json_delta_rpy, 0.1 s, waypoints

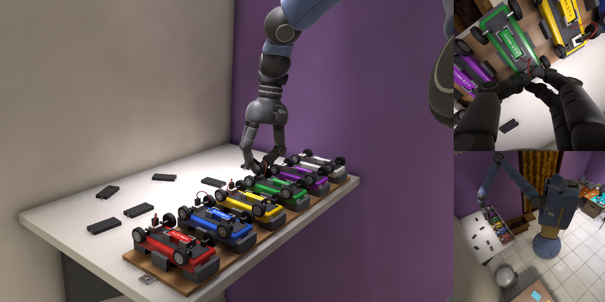R 234 -843 887, 10 11 -99, 96 24 12, 0, tips 0 -8 174, 15 14 178, -15 0 174. Base. Camera 356 109 1231, -4 -95 -31, -100 3 3

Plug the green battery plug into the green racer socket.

{"arm": {"position": {"x": -0.4, "y": 1.4, "z": -5.1}, "rotation": {"roll": -0.2, "pitch": 0.1, "yaw": 0.6}, "thumb": {"thumb_x": 0.0, "thumb_y": 24.8, "thumb_z": -13.9}, "index": {"index_x": 0.0, "index_y": -31.1, "index_z": -16.0}, "middle": {"middle_x": 0.0, "middle_y": -14.3, "middle_z": -8.1}}}
